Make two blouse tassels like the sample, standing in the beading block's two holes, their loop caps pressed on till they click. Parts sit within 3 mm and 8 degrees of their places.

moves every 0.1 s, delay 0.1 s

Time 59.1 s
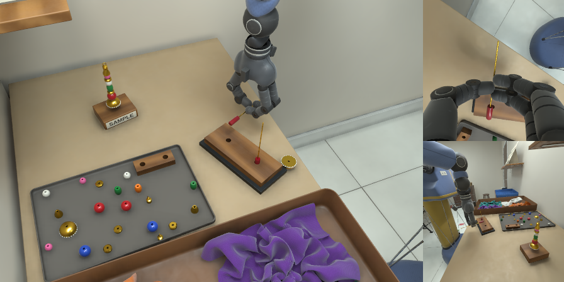C549 R526690443500600498576499435000t500490658i515508660m485506660e586568528

R499490501490514498500e523505515
R498490501490515497500
R498490501490515497500
R497491500490515496500
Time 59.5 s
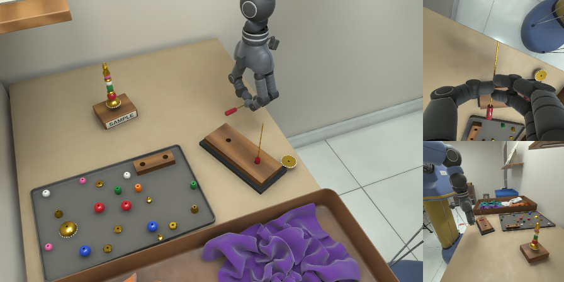C549 R526687443502599486563488423000t500490658i515508660m485506660e592569532

R497491500490515495500
R496491501490514495500
R495491501490514495500
R495492501490514494500
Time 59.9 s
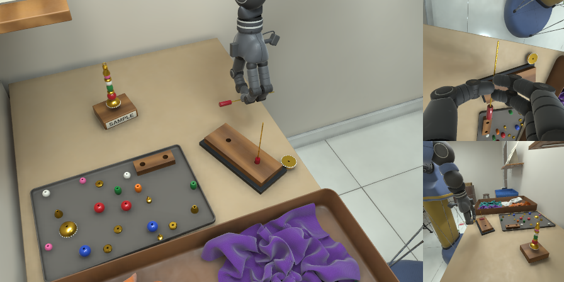C549 R523683443504595469540470413000t500490658i515508660m485506660e602573537

R495493500490514493500
R494494500490514493500
R494494500490513492500
R495494501490513491500
